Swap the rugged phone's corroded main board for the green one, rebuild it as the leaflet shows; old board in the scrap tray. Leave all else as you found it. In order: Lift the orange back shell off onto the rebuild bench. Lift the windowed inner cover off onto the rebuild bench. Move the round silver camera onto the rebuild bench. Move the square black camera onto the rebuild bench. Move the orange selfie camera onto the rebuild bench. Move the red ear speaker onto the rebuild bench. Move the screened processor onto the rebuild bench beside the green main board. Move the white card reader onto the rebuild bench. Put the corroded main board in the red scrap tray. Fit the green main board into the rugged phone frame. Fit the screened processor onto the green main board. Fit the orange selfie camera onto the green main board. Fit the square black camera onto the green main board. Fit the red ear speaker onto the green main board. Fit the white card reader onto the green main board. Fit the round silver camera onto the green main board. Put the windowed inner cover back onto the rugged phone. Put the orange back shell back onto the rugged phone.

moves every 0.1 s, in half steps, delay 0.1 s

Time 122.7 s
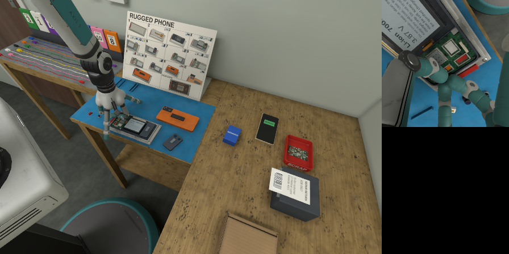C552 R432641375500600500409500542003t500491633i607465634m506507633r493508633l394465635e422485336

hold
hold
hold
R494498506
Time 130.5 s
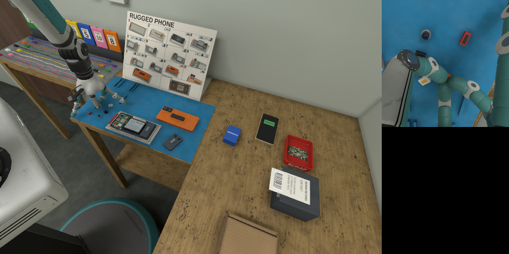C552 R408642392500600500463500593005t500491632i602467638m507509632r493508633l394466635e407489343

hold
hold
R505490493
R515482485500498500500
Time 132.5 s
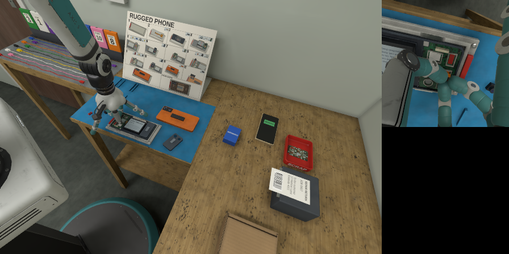C552 R433642373501600500453500589005t500491632i602467639m507509632r493508633l395466636e422484336

R499504498
hold
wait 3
Rm499498499r502499499
Rt500501500i501500499m499499500r501500500
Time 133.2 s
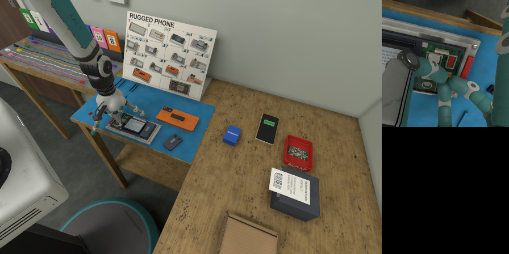C552 R433643373501600500453500589005t500491632i602467639m507509632r493508633l395466636e423486337

Rt500499500i501500500m500501500r500501500
Rm500501500
Rt500498500r499501500
Rt500496500i506498495m502502499r498503499l496499497
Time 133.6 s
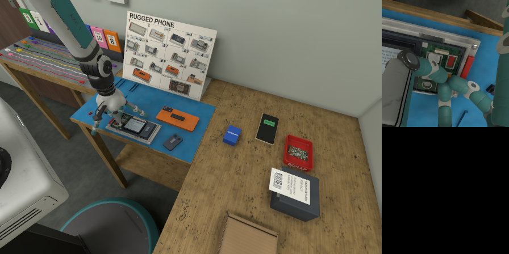C552 R433643373501600500453500589006t500490632i601467639m507509633r493509634l395466636e423486337

Ri508497493m501502499r499503499l495498496
Ri509497493m501501500
Ri507498494r500501500l496498496
R501492497l496499496
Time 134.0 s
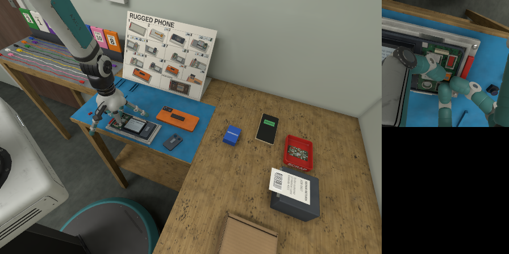C552 R433643373501600500453500589012t500487632i608465633m508511632r491511633l392465633e423486337

R501484497i502499498
R501474497t500500501l497499497
R500468496
R499476498i501500499
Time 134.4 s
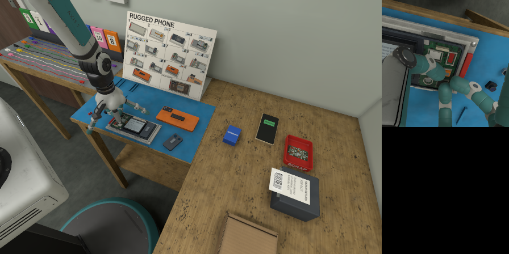C552 R433640373501600500453500589012t500486632i612464630m508511633r491511633l388464630e422484335

R499490498
hold
hold
R493498504501492502500t500497500m501502500r499502500
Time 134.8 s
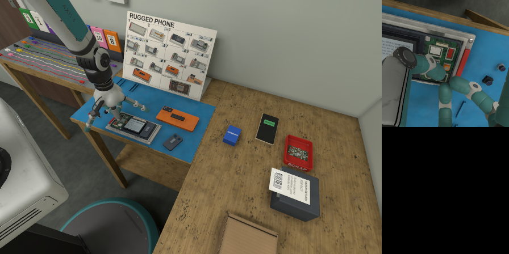C552 R433638373501600500453500589012t500486633i613464629m508511633r491511633l387463629e421482333

R479498511501484502500t500496500m502503500r498503500
R459498526500472500500
R443500537500460500500
R436504541500454500500
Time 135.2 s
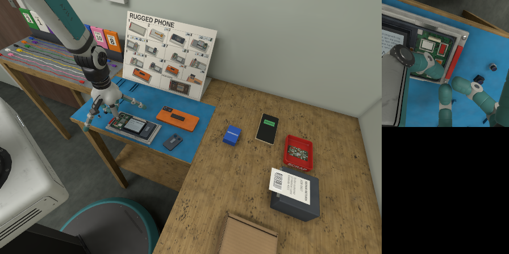C552 R428637376500600500444500583018t500483633i613464629m510513632r490514633l387463629e419482334

R439510539500454500500
R456516528501468502500
R475518513501482502500
R491510505
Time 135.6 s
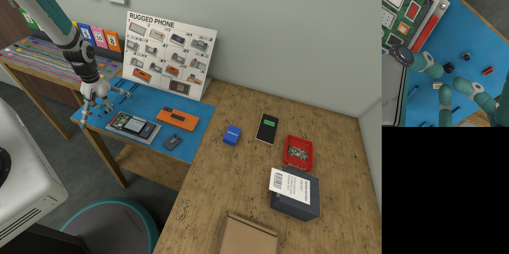C552 R416640384500600500421500562019t500482633i613464629m510514633r489514633l387463629e412486339

hold
R501498497
hold
R501500497
R501506497
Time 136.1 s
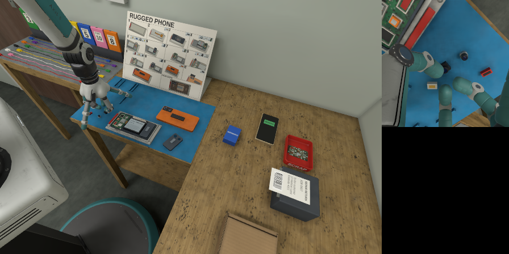C552 R415642385500600500420500559019t500482633i613464629m510514633r489514633l387463629e412487341

R500512500
R500518500
R499520498
R501518497
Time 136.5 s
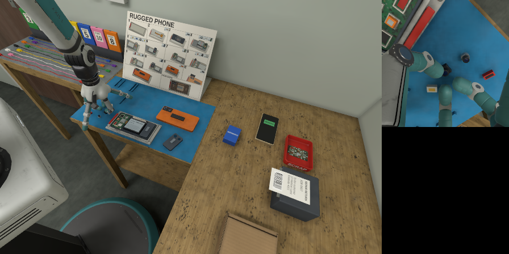C552 R415644385500600500420500559019t500482633i613464629m510514633r489514633l387463629e412489343

R501510497
R501504497
hold
hold
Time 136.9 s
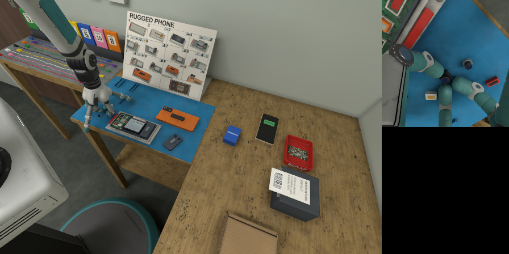C552 R415647385500600500420500559019t500482633i613464629m510514633r489514633l387463629e412491344

Rt500502500m499499500r501499500
Rt500506500m497496500r503496500
hold
Rt500506500m497496500r503496500
Rt500501499m499499499r501499499
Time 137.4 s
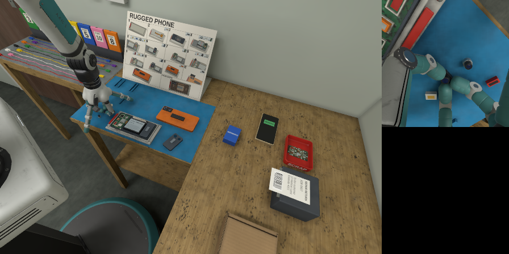C552 R415647385500600500420500559013t500487634i613464629m509512633r491512633l387463629e412491344

Rt500502497i497501503m499498498r501498498l502501502
Ri495501504l504501504
R501494497t500502498i494502505r500499499l505502504
R501484497i494502505l506502505
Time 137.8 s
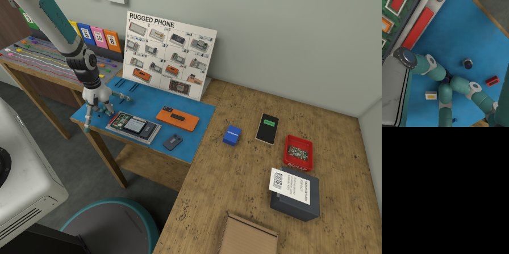C552 R415647385500600500420500559012t500487633i610464632m508512633r492511633l389464631e412491344

R499472498
R499468498t500502499i497501503l504501503
R499476498
hold
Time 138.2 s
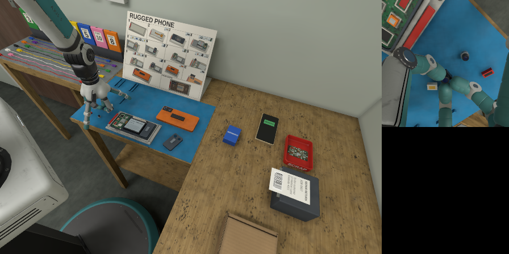C552 R415642385500600500420500559012t500487633i605466636m508512633r492511633l395466636e412488341

Ri500500499
hold
R501496497
R505486497500498500500i499500501
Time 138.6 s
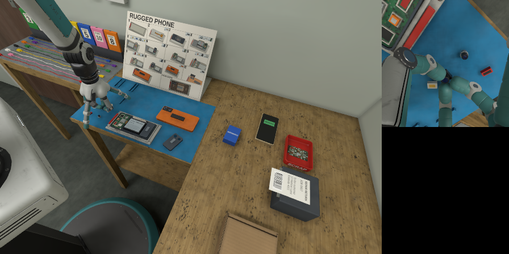C552 R415641385500600500420500559012t500487633i604466636m508512633r492511633l396466636e412487341

R514476493500494500500
R541478483500486500500
R565484473500478500500
R578494468500474500500
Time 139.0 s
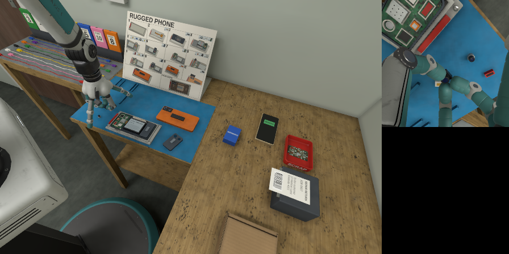C552 R421638383500600500415500553012t500487633i604466637m508512633r492511633l396466636e414485338

R576504469500474500500
R554514478500482500500
R527520488501490497500
R509514495501496497500
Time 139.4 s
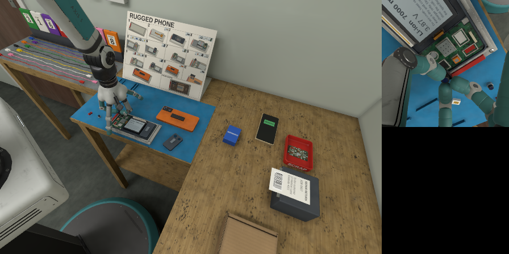C552 R434639378499600500408499540012t500487633i603466637m508512633r492511633l396466636e422484336

hold
hold
hold
R499504498
R499508498
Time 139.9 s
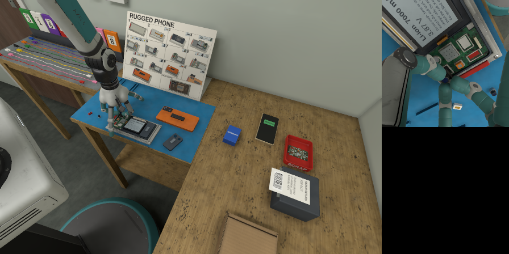C552 R435641378500600500408500539012t500487633i603466637m508512633r492511633l396466636e423486337

R499510498
R500508496
R500504496
hold
